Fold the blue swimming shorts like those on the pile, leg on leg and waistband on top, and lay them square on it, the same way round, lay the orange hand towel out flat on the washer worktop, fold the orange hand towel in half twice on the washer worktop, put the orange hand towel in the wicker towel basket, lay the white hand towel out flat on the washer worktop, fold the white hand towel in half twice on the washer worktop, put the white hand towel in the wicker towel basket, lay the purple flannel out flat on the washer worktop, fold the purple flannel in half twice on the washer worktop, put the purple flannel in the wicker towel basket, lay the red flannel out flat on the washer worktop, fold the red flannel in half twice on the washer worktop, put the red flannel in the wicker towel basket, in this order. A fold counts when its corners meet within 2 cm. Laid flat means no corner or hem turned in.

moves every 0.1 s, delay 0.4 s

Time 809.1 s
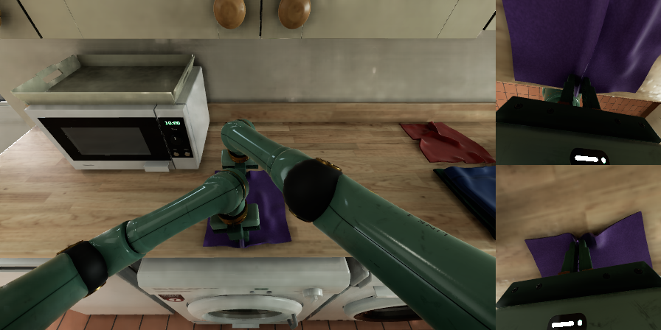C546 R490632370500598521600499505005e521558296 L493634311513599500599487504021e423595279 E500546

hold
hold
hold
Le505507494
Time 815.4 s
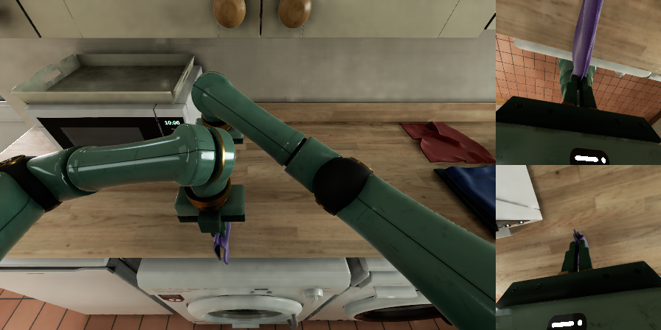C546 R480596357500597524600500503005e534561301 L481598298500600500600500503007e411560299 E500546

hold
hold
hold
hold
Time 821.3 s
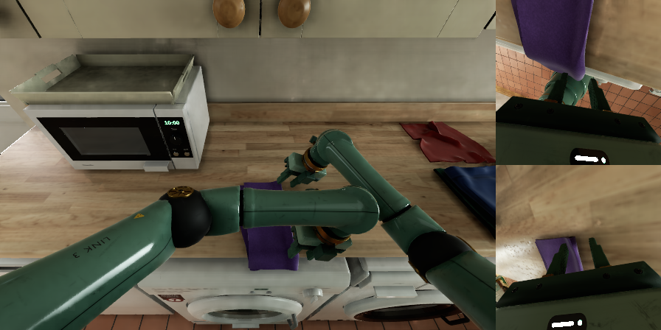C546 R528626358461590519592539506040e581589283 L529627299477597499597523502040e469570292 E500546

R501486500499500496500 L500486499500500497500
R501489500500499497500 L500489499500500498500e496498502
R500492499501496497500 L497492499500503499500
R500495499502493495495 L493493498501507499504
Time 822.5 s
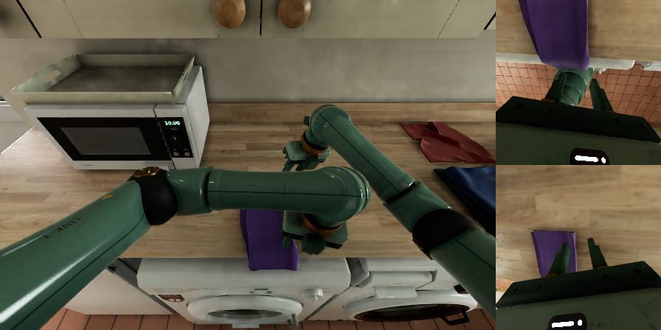C546 R530614358481596520594512531030e581580291 L522613297491600504597509478046e456566299 E500546

R497498501504486491500 L484494496500513499500e483503502
R496498502504486490497 L483495496501513499504
R495498502505486490500 L483497496501514499500
R495498501504486491497 L482498496501514499503
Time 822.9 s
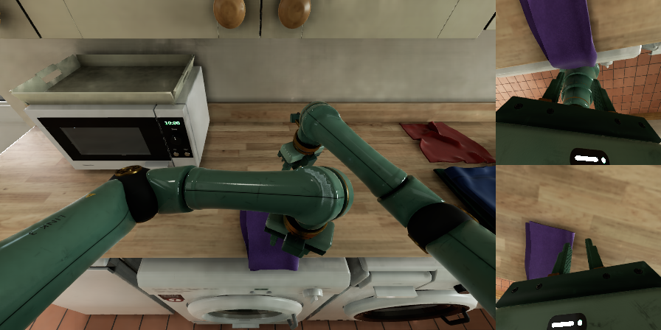C546 R528612358489597524586497551024e579579292 L516609296495600507591507458051e448567300 E500546

R496499501503486493500 L482499496502514501500
R495500502502486494497 L482499496503515502504e485503499
R494500502501486495500 L481499496503516503500e485503498
R493501502501486495497 L479500496503517504504e484498500
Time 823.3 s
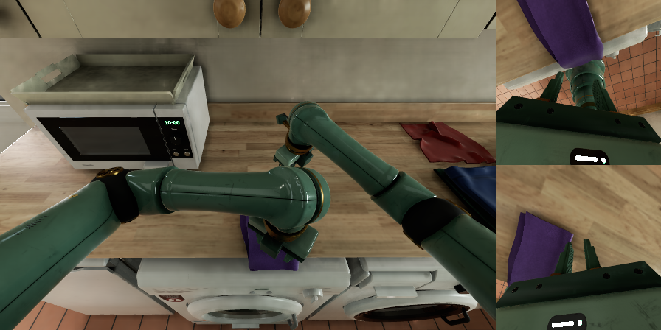C546 R526612359498596528572482567018e577578294 L508608294499600509580506441058e440569300 E500546

R492501502501485496500 L479500496504517504500e482495502
R492502502501485496500 L479500496504516504503e482494502
R492503502501486495500 L479500497503516504500e482496500
R492504502501486495496 L478501497503516504504e480496499
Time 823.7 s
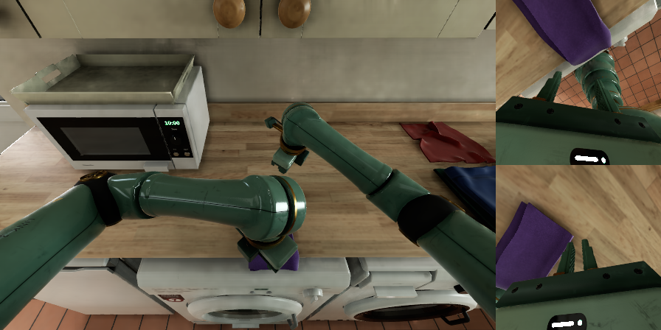C546 R524612360499595530557476579012e575577295 L501608292498599513566511426066e434570299 E500546

R491504502500486496500 L477502496503517504500e479498498
R491504502500486496500 L477502496504517504504e478498497
R490505502501486496500 L477502496504516504500e478500495
R490505502501486496494 L477502496504516503500e476501493
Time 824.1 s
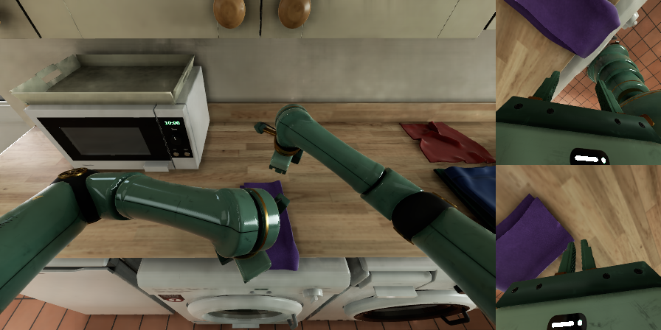C546 R520614361500595531534471589006e572577296 L491608291497598520542519411073e424568299 E500546

R491505502501487496500 L479503496503514503500
R493505502501489497500 L482503497502512503504
R494504501500492498500 L487503498502509503500
R496502501500495498500 L491502498502506502500
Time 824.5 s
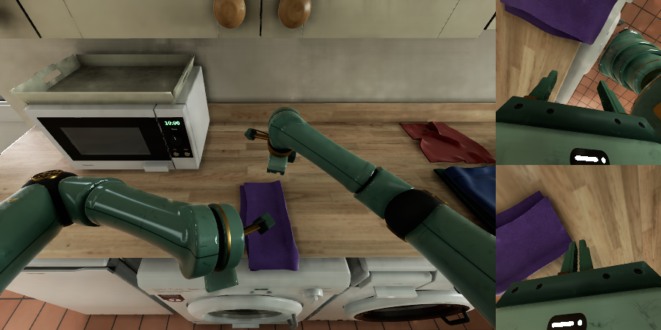C546 R516616362499595531512469594000e569576297 L481609289498597526518526405077e414568297 E500546

R498501500500497499500 L495501498501503501500
R500500500 L498500499500501500500
hold
hold
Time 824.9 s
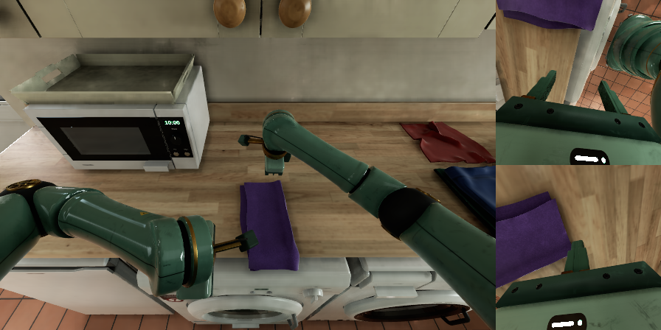C546 R514618363499595532499468595000e566576297 L475610288499596529503529404081e408570293 E500546

R500499499 L500499500
R500495499e499497498 L500495500e500482506
R500488499e498490497 L500489500e500461511
R500481500e498481497 L501482499e501449511
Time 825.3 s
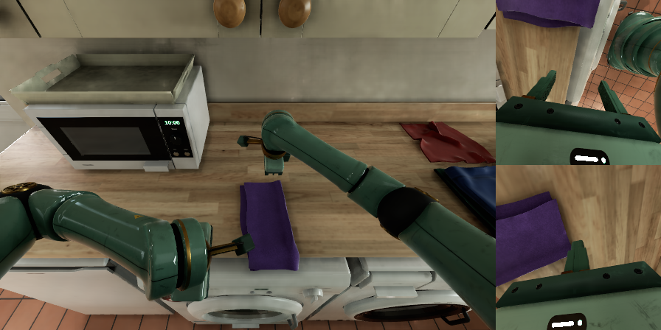C546 R514618363499595532498468595000e566576297 L474610288499596529502529404081e407570293 E500546

R500476499e498477498 L500476498e502445509
R500472499e498476498 L500472499e503445507
R500475499e498477498 L500475500e502455504
R500480500e498479498 L500479500e501463501
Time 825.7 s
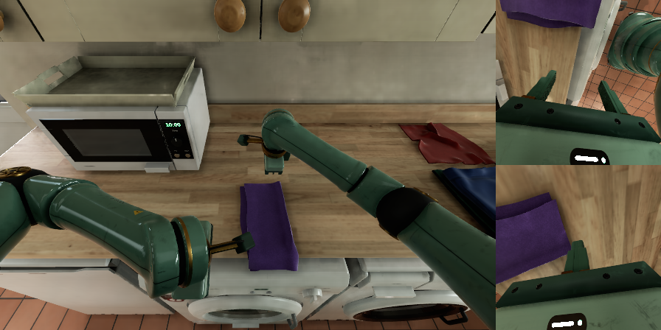C546 R514617364499595532498468595000e566576298 L475610289499596530502530405081e407560297 E500546

R500481500e498480498 L500481499e501467500
R500480499e498480497 L500480500e502467500
R500480499e498479497 L500479499e502466500
R500480500e498479498 L500479499e502466500
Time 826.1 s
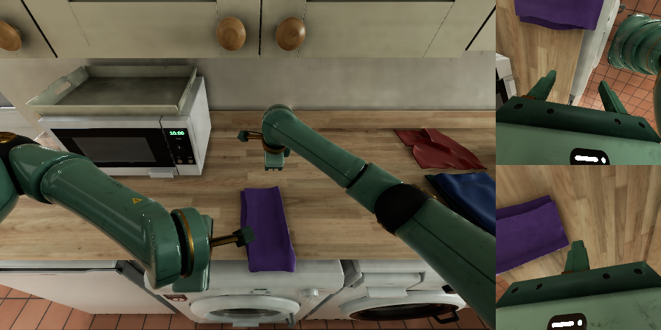C546 R514616366499595532498468595000e565575299 L474608290499596529502529404081e408549301 E500546

R500480500e498480498 L500480500e503466500
R500481499e498481498 L500481500e504465500
R500484499e498482497 L500484500e504467500
R500491499e497487497 L500491500e505473501
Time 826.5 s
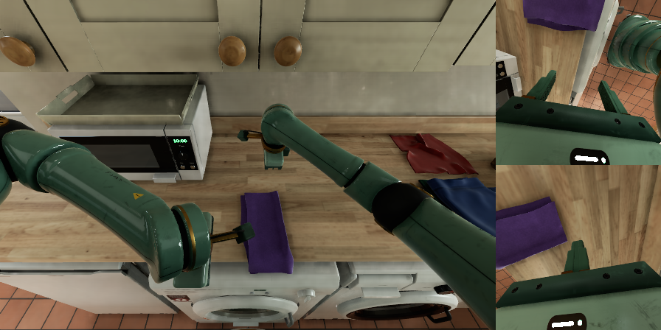C546 R514616367499595532498468595000e564576299 L474608292499596529502529404081e409546302 E500546

Le504484501
L500499499
hold
hold
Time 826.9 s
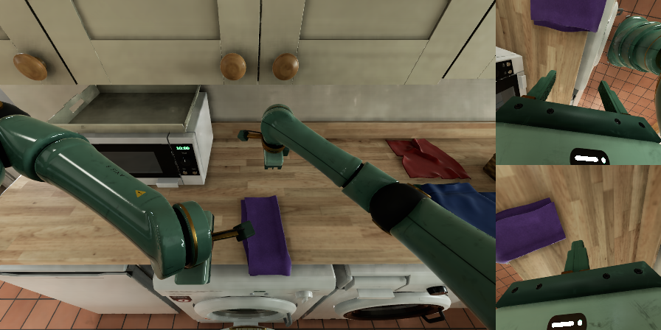C546 R514618368499595532498468595000e563575299 L474610293499596529502529404081e411538304 E500546

hold
R503499488502500500510 L501505502
R506500476503500501517 L502512505500500499503
R510503465504500501500 L503518507
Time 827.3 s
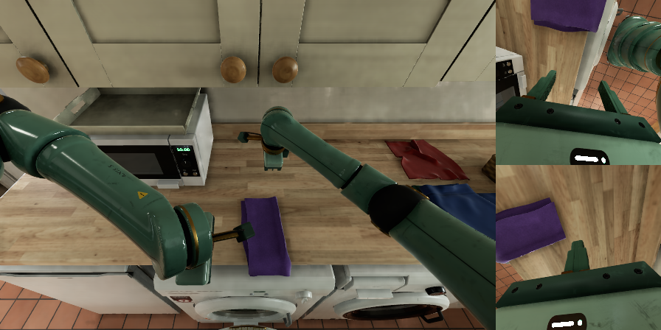C546 R514618368499595532498468595000e563576299 L474610293499596529502529404081e411537304 E500546

R512504458504500501511 L503521509500501499500
R512506455505499501500 L503523509501501498500
R511508455505499501510 L503524508
R510510456505499501500 L503524507502500498500
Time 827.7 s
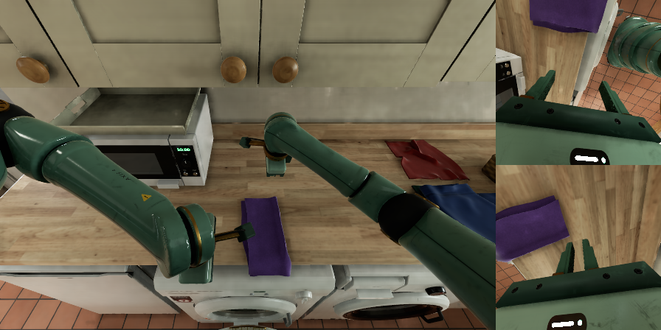C546 R516619359498593536498464593017e571581294 L475615295500596529503529404084e411541304 E500546

R511511457506499502511 L504524507503501498503
R511513457507499502500 L506523507506501498500
R510516456509499502510 L509522506509501498505
R510519457510499501500 L513522504510501497500
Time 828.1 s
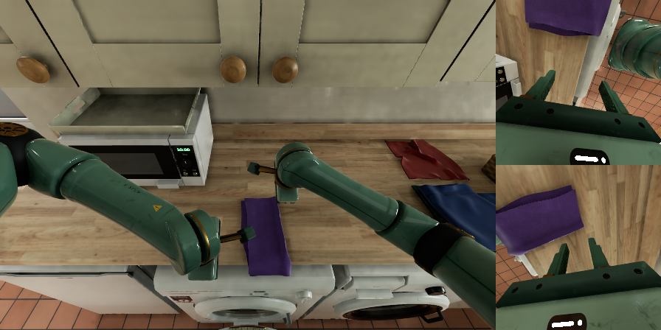C546 R521622340495590543498457590038e585588283 L477626299502595530502530405084e410550302 E500546

R509522459510499501510 L516522503510501497506
R506524461509499502500 L517523501510501498500
R504526464510499502511 L517525500511501498500
R501529467512498502500 L518526498514501497500
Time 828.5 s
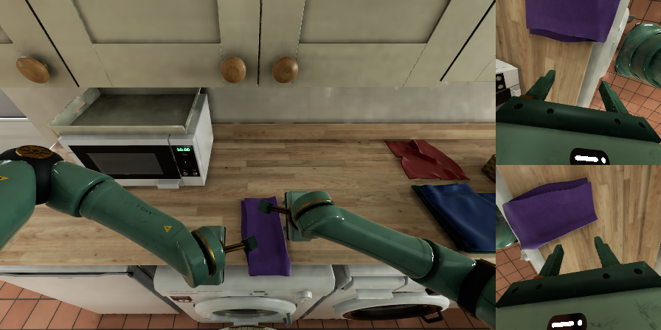C546 R525628322492584554498445584059e596593268 L480636302505591540502540408089e413560301 E500546

R499532469513498502510 L520527496516502497500
R498536474514498502500 L522528494518502498500
R497538480514497502500 L522529493518502498500
R495535488510497501500e491509492 L520527494516501498500e523536473
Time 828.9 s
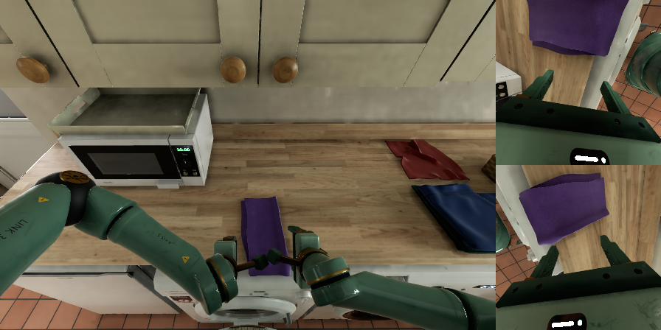C546 R527640307488574566498433574080e603596253 L487647302508583555502555417090e421573297 E500546

R494531495506498501500e488509499 L516524495514501498500e517531472
R493524501504499501500 L511520496510501499500e512524475
R495518502 L507515498507501499500e507518480
R497512504501500500500 L504510501504500499500
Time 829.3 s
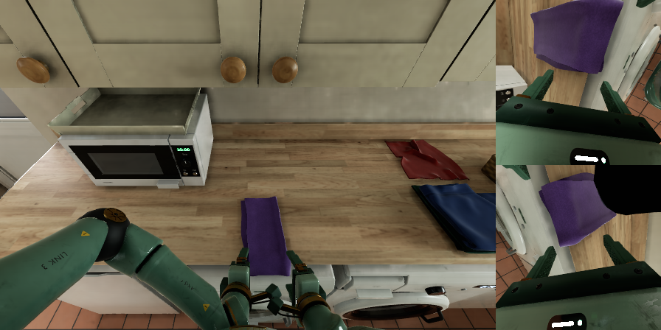C546 R526655298484561578498421561090e601599245 L496659300512567574501574433090e432589288 E500546

R499507508 L501506506
R500505513 L500504511
R501505516 L500504514e499498502
R500503517 L500503515e497500500
